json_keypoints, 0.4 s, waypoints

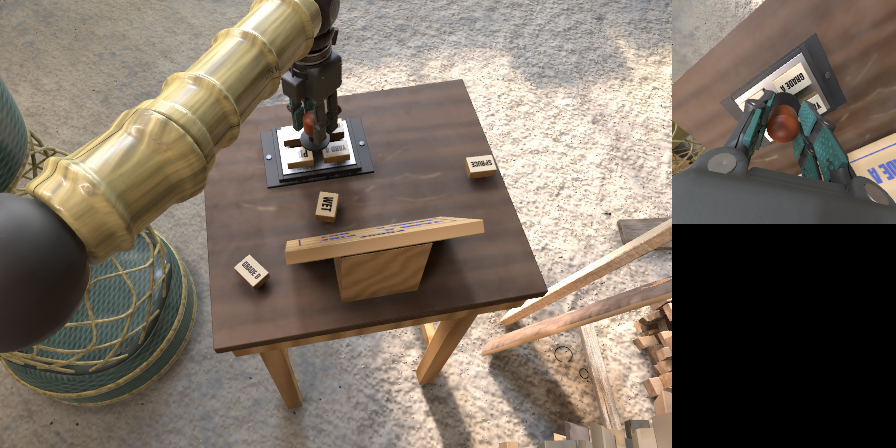R 697 139 82, 1 0 -100, 87 -50 1, 34. Base. Camera 842 -423 753, -10 48 -87, 98 18 -1
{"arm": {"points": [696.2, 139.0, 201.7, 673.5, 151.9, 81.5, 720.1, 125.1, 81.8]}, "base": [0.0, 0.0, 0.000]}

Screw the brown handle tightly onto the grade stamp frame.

{"arm": {"points": [695.3, 139.9, 200.7, 690.5, 160.7, 80.5, 700.4, 117.5, 80.9]}, "base": [0.1, 0.0, 0.000]}
